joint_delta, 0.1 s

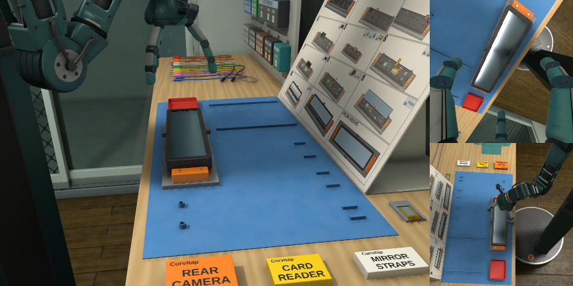R joints -79 1 139 -32 -109 -150, 191 265 189, 1 -1 -100, -87 -48 0, 148, tips 0 -84 152, 73 42 152, -74 43 152. Torso joints 748. Base. Camera 594 -423 370, -37 83 -41, 92 40 -2

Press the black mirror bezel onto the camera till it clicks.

done
